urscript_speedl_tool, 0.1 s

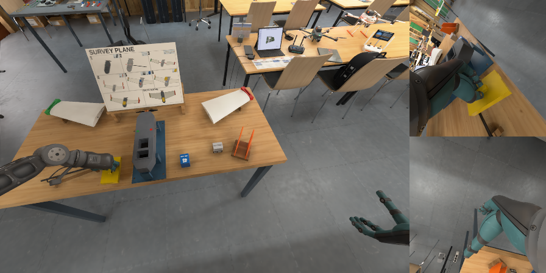R 527 530 94, 11 50 86, -7 86 -50, 96, tips 15 -12 123, 21 106 124, 4 106 125, -13 107 122. L -428 650 281, -18 96 21, -98 -14 -17, 8, tips 15 -34 124, 24 -58 126, 5 -58 125, -10 -42 57. Base. Head 8 55. Camera 720, 0 82 57, 100 0 0

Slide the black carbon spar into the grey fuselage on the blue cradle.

speedl(in_tool([0.000, 0.000, 0.000, 0.00, 0.00, 0.00]), a=5) # right
rq_move(0) # right
set_thumb([0.000, 0.000, 0.000]) # right
set_index([0.000, 0.000, 0.000]) # right
set_middle([0.000, 0.000, 0.000]) # right
set_ring([0.000, 0.000, 0.000]) # right
speedl(in_tool([-0.002, -0.054, 0.023, 0.36, 0.21, -0.03]), a=5) # left
rq_move(255) # left
set_thumb([0.000, 0.000, 0.000]) # left
set_index([0.000, 0.000, 0.000]) # left
set_middle([0.000, 0.000, 0.000]) # left
set_ring([0.000, 0.000, 0.000]) # left
set_base([0.000, 0.000, 0.00])
set_head([0.00, 0.00])
